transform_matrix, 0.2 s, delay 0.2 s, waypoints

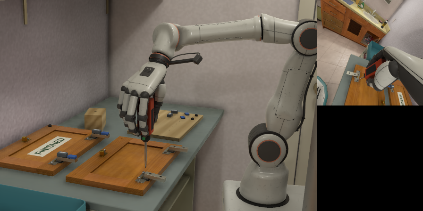R 430 118 973, 0 2 -100, 46 89 2, 35, tips 8 39 175, 30 91 178, 7 99 179, -17 87 173, -40 90 155. Camera 274 1383 1391, 10 -96 -26, -99 -11 3
matrix: -0.886 0.464 0.002 0.430 0.464 0.886 0.016 0.118 0.006 0.015 -1.000 0.973; gripper: 0.035; thumb: 0.008 0.039 0.175; index: 0.030 0.091 0.178; middle: 0.007 0.099 0.179; ring: -0.017 0.087 0.173; little: -0.040 0.090 0.155

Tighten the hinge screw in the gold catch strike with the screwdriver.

matrix: -0.886 0.463 0.002 0.429 0.463 0.886 0.015 0.118 0.005 0.015 -1.000 0.966; gripper: 0.021; thumb: 0.015 0.073 0.163; index: 0.029 0.069 0.171; middle: 0.007 0.085 0.175
